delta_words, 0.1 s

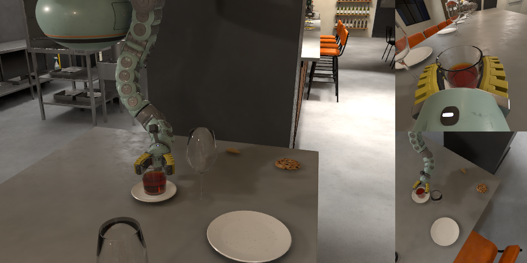R -128 489 979, -5 8 -100, -100 1 5, 64. Camera 565, 0 35 93, 100 0 0

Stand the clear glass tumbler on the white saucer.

R tipaway 0 open 20
